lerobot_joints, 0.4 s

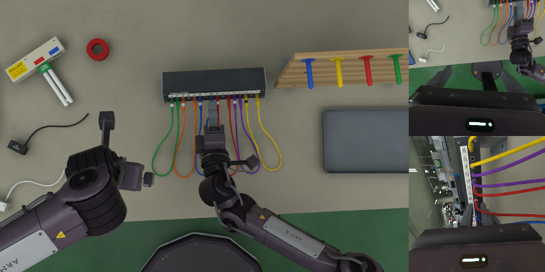R joints 47 16 -91 81 36 -48 145, 626 51 96, 92 17 -35, -34 -7 -94, 16. L joints 148 40 -130 113 -76 39 153, 435 208 346, 0 0 -100, 0 -100 0, 110. Torso joints 781. Camera 433 37 1296, 10 2 -99, 13 -99 -1
{"right_j1.pos": 46.6, "right_j2.pos": 16.3, "right_j3.pos": -91.4, "right_j4.pos": 80.8, "right_j5.pos": 36.4, "right_j6.pos": -48.1, "right_j7.pos": 144.6, "right_grip.pos": 15, "left_j1.pos": 147.6, "left_j2.pos": 39.7, "left_j3.pos": -129.9, "left_j4.pos": 113.3, "left_j5.pos": -75.7, "left_j6.pos": 38.6, "left_j7.pos": 153.1, "left_grip.pos": 100, "t1.pos": 780.9}

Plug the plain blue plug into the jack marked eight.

{"right_j1.pos": 48.6, "right_j2.pos": 21.0, "right_j3.pos": -97.9, "right_j4.pos": 94.0, "right_j5.pos": 48.2, "right_j6.pos": -55.2, "right_j7.pos": 137.2, "right_grip.pos": 22, "left_j1.pos": 147.7, "left_j2.pos": 39.7, "left_j3.pos": -129.9, "left_j4.pos": 113.2, "left_j5.pos": -75.8, "left_j6.pos": 38.7, "left_j7.pos": 153.0, "left_grip.pos": 100, "t1.pos": 780.0}
